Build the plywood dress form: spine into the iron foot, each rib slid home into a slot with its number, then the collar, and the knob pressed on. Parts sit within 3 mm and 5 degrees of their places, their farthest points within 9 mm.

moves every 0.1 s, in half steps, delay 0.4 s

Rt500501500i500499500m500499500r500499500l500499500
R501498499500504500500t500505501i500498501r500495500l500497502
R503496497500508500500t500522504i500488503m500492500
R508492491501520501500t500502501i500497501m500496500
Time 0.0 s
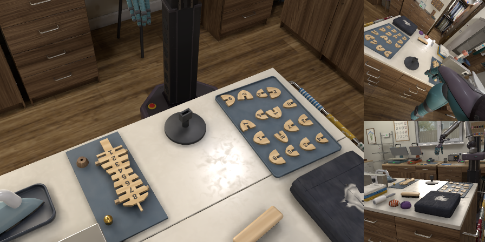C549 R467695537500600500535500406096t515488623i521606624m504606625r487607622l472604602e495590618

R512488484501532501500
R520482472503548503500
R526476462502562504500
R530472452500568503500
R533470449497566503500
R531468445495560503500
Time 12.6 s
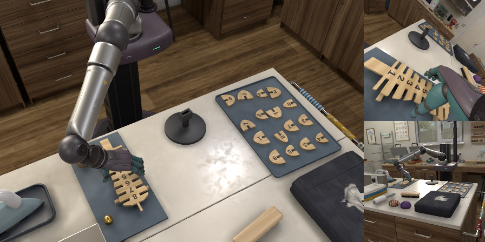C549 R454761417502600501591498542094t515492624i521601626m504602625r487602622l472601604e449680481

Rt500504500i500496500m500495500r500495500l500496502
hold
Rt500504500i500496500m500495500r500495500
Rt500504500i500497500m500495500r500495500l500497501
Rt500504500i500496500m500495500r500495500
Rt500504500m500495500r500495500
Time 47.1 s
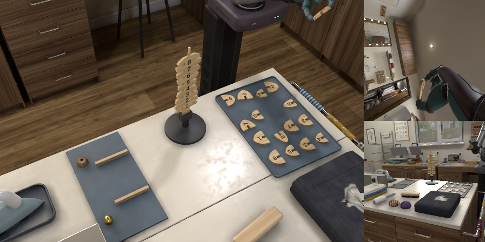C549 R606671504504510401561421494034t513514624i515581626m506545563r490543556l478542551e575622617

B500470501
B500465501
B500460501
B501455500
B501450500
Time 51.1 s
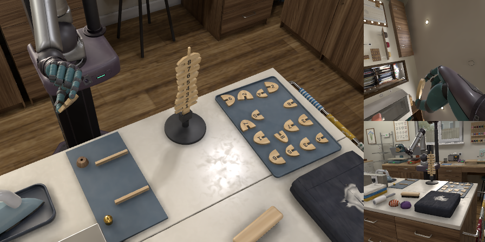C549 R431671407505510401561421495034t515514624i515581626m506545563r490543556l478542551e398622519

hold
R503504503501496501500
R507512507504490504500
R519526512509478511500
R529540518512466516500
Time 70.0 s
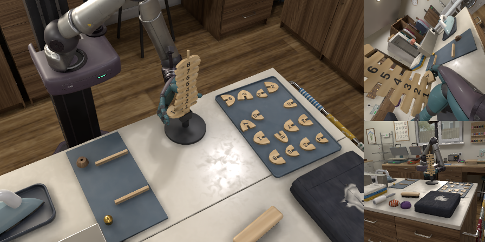C549 R503740467563503423423512437096t515474616i521618617m504617619r487617615l472614595e465655513

R500500508t500503501i500495502r500496503l500497503
Rt500505502i500493503m500499500r500493504l500494505
Rt501512504i500490504m500497501
R502498507501500499500t501518506i499486505m500494501
R502498507t501515505m500496501
Rt501522506i498482506m500495501
Rt502526506i498479507m500495502
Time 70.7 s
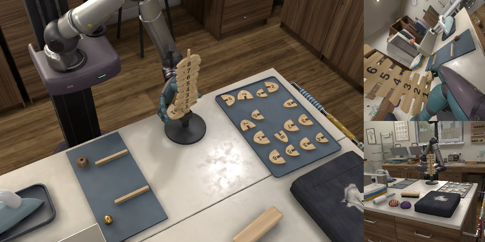C549 R503740467563503422423513438096t515478617i522617617m504617619r487615617l472612597e466655514

Rt502524505i498479507m500495502r500499501l500499501
Rt502520504i498483506r500498502l500498501
Rt500491497i499503499m500506500r500504498l500503497
Rt500489496i500505498l500504497
Rt500489495l499507495
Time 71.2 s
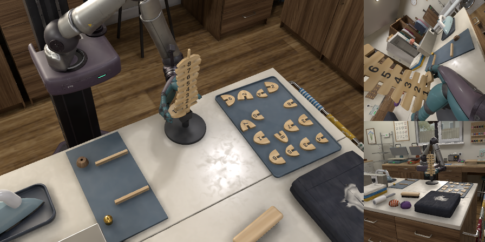C549 R503740468563503422423513438096t514487621i522613620m504609621r487611619l472608600e466655514

Rt500496498i500502499
Rt500501500
Rt502502501i500499500
R497498503500502500500t500502501l500501499
R499498507501506499500
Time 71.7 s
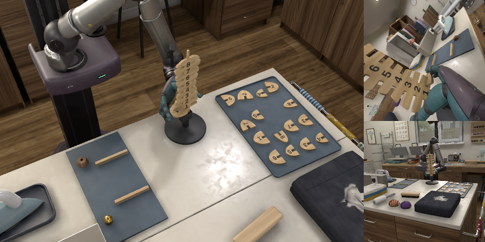C549 R503740468563503422423514438096t515481619i521613620m504613622r487614618l473608600e466655514

R501500514503510497500
R501500514l499503498
hold
Rl499502498
Rt500501500i500501499r500497502l500497502
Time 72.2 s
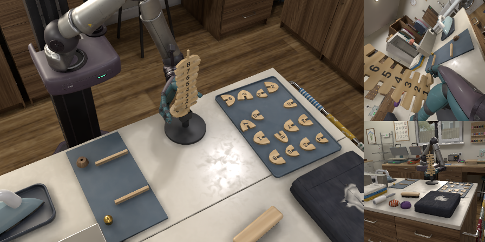C549 R503740468562503422422514439096t515481619i521613620m504613622r487614618l472609599e466655514

Rt500506502i500498501m500498501r500494503l500495504
Rt500514504i500494502m500495501r500499501l500499501
Rt500524505i500488504m500492501r500498501l500499501
Rt501525504i499487504m500493501r500498501l500498501
Rt501519503
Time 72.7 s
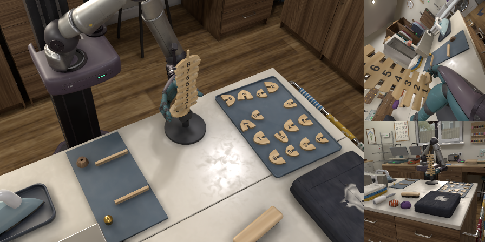C549 R504740470559503419420515442096t515481619i521614619m504613622r487614618l472611598e466656514

Rt501515502r500498501l500498501
R497498500500502500500t501488497i500499502m500507499r500503498l500502499
R497498503501504499500i500496503m500506500r500502499
Rt501488497
Rt500497499i499495502
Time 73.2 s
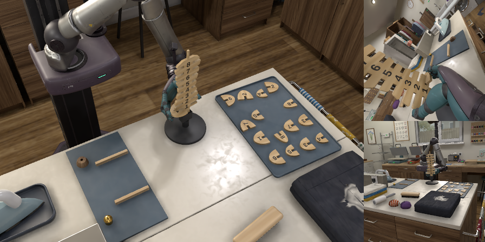C549 R504740470559503420420515442096t515494623i521613620m504605623r487609621l472606601e466656514

R500498503500502500500t500501500i499495502
Rt500503501i499494502
hold
Ri499494502
hold
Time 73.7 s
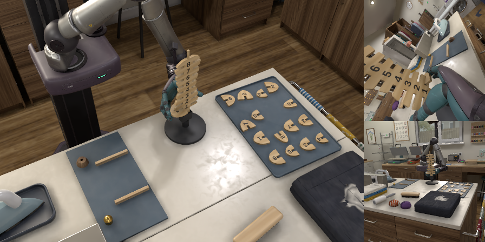C549 R503740470558503419419516443096t515481620i522612621m504610623r487611620l471608600e466656514

hold
R497500503500504500500i499494502
R495500503500506500500t500503502i499497501m500496502r500497502l500497502
R495500503500506500500t500509502i499494502m500497500r500494502l501495503
Rt500524504i499487504m500494501
Rt500536503i499480505m500492501l500498501
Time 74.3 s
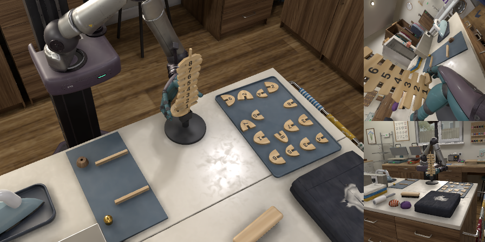C549 R504739470557503418419516444096t516484621i521610622m504610623r487611620l471608600e466656514

Rt501534502i499478505m500493501
Rt500525502i499481504m500497500
R494500497500502500500t499493499i500497502m500506500r500502500l500502499
R496500502500504500500t499492499i500496502
R499500504501506499500t499496499i500493503m500501500r500498500l500498501
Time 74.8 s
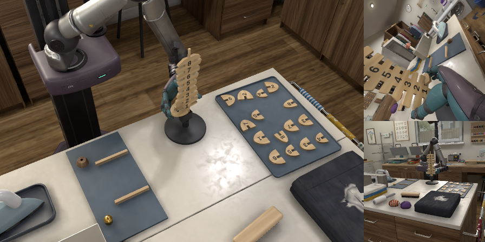C549 R503740471555503417417515446096t516492623i521610622m504603625r487605622l472603603e467657515

R502498507t499501500i500492503r500497500
Rt499503501l500498501
Rt500503501i500492502
Ri499492502l500499501
R502498504501502499500t501504501i499491502
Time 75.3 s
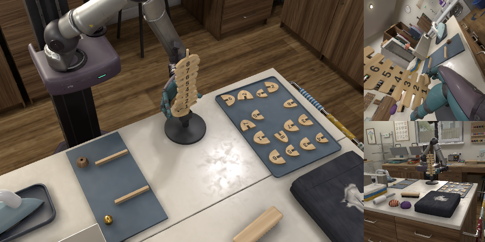C549 R503740471554504416417516447096t515487623i521607624m504606625r487607622l472605602e467657514

R503498505t501506502i499498501m500499501r500496500l501500500
R503498508t501515504i499495502m500496501l500498501
R502500507501502499500t502528504i499487504m500492501l500498501
Rt502541502i498477505m500489500
Rt502543499i498472505m500489500
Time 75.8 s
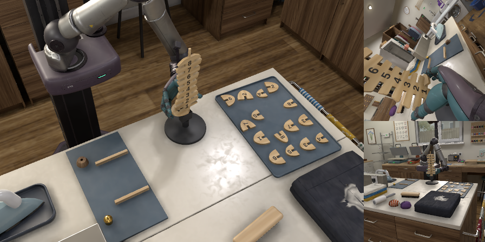C549 R503740471552504415416516449096t514488623i522606624m504603625r487603622l472602604e467657515

Rt502539499i498471506m501490500r500499500l500501500
Rt501532499i498473505m501492500
Rt500535498i499473505m501490500
Rt500539498i499472505m501489500
R497498495t500541497i499471505r500499500l500499500
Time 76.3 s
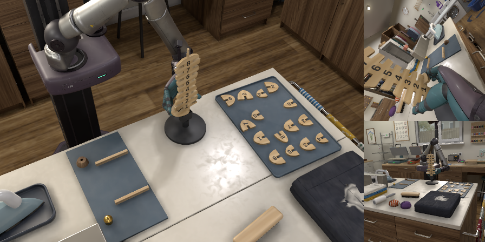C549 R504740473551504414415517450088t515499626i522607624m503597626r487600622l472598606e467657515

hold
hold
R499500499500500500500
hold
hold
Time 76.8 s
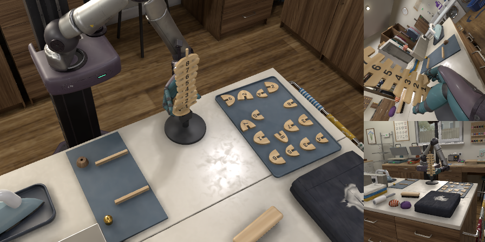C549 R504740473551504414415517451086t514499625i522604625m504596626r488598622l472598605e467657515

hold
Rt501525501i499484504m500493500
Rt500504501i500498501m500499500
Rt500498500i500502499m500502500r500502500l500502499
Rt500497500i500504499m500504500r500504500l500504498
Rt500494498i500511495m500512498r500510499l500510495
Rt501482493i499518489m500523491r500514495l499517488
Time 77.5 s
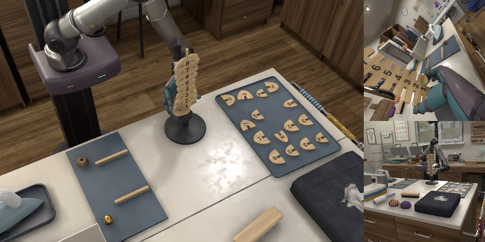C549 R504740473550504413414517451086t513499625i522604625m504596626r488598622l472598605e467658515

Rt499480490i499517489r500512495
Rt499486493i499507494m500510494r500510494l500506495
Ri500498500r500507496
Rt500498498m500499500l500502498
Rt502500499i500497502
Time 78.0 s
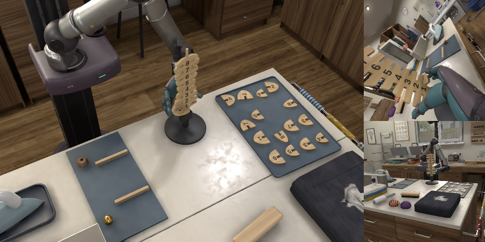C549 R504740473550504414415517451096t514488623i522615620m504610623r487608620l472609599e467658515

hold
R495498503
R489496509l499503497
R483496519499498499500
R472496537
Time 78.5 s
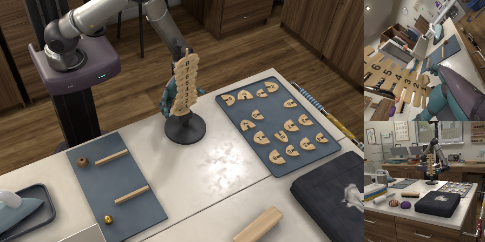C549 R504740473551504414415517451096t513475616i521619616m504619617r487619614l472613596e467658515

R467496549
R467496549
R474496538
hold
hold
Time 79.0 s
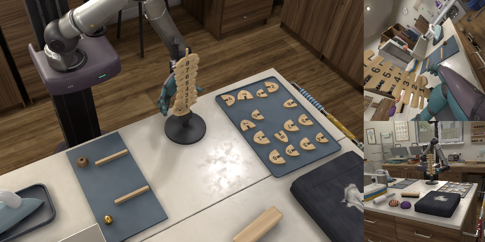C549 R502740476551504414415517450096t515476616i521618617m504619618r487620614l472613596e467657516

hold
hold
R501500493500498500500t500501501i500496503m500496503r500496503l500494504
R506500484500494500500t500505503i500495503m500495503r500495503
R512500468499488499500i500494504m500495504r500494503
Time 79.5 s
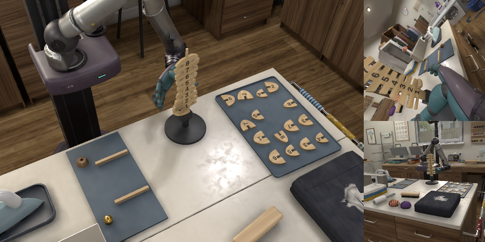C549 R498739482551503414415517450096t515476616i521618617m504619618r487620614l472613596e467656519

R518500459499482499500i500494503m500495503r500495503l499501499
R520502451499480499500t501502502m500495503r500496503
R520502451499478499500t501502501r500497502
R519502455499482499500t500504502i500499501
R514500464497484500500t500507502i500498501m500498500r500495502l499500500
R509500478t500503502i500498502m500496502
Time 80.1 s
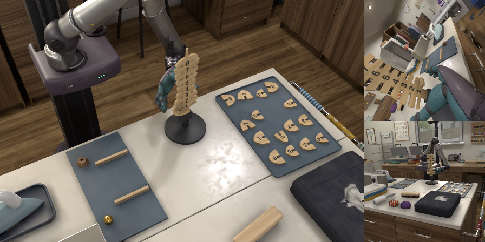C549 R500739478555503417418517446096t515480619i521612621m504613622r487613618l473604602e466656518

Rt500503502i500496502
R500498500500502500500t500503502
R497498506501508501500t500506501m500500499r500497500l499500500
R499498507
Rt500508502i500492503m500495500r500492500l500497502
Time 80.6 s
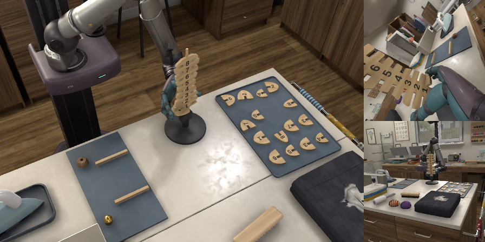C549 R504740470565502424425517436096t515486622i521608623m504608624r488607621l472602603e466655515

R499498504500504500500t500500501i500494502m500496501r500499500l500501499
R500498506501504499500i499493502l500502499
R502498507501504499500i499492502
R503500505503504497500t501503501i499493502
R503500505i499493502
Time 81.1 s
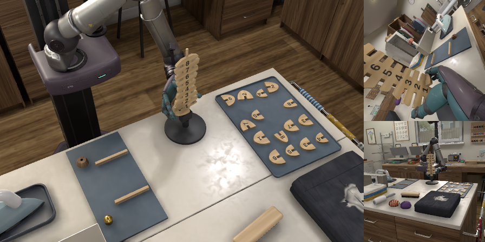C549 R504740470563502422423516438096t515491623i521608623m504606625r488603621l472600605e466656515

Rt501504501i498492502
Rt501500500i498496501m500501500r500496500l500497501
Rt501509502i498493502m500498500l500497502
Rt501522504i499487503m500494500l500498501
Rt501518504i499489503m500495500
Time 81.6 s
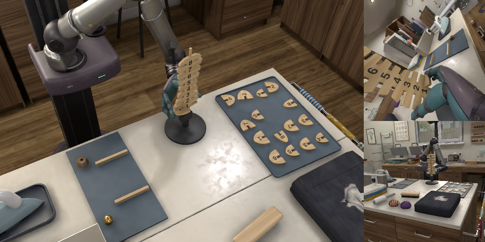C549 R504740471560503420421517441096t514489623i522605624m504602626r488602621l472602604e466656515

Ri498488503
Ri498488503m500498500
Rt500516502i498487503
Rt500518502m500497500
Rt500519502i498487503
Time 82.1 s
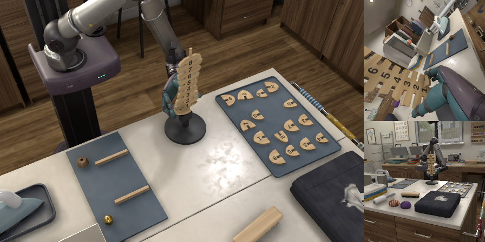C549 R504740472560503420421518441093t514493625i523604625m504598626r488599621l472599605e466656515

Rt501520503
Rt501521503i498486503m501497500
Rt501522503i498485504
Rt501523503m501497501
Rt501528502i499482502m501492500r500495500l500496502
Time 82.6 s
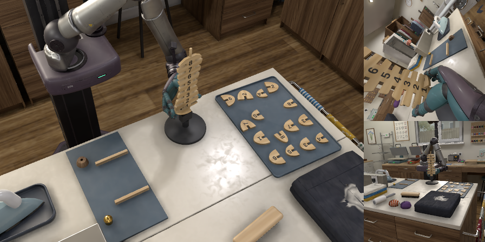C549 R504740472560503420421518441091t514494625i522603625m503597626r488599621l472599605e466656515

Rt501528502i499481502m501492500
R497498500500500500500t501529502i498478502r500496500
Rt501532501i498477502m501495500r500497500l501498501
R497498500
Rt501534500i498475502m501495500
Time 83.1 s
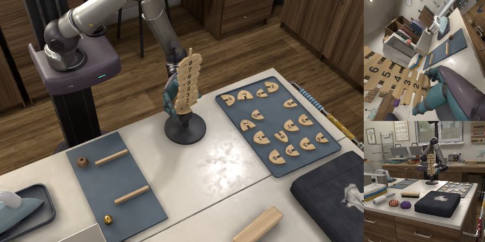C549 R504740472560503420421518441086t514497625i522601626m503595626r488597621l472598606e466656515

R497498500
Rt501535500i498473502
Rt501536499i498472502
Rt502537499i498471502m502495500
Rt502536499i498473502
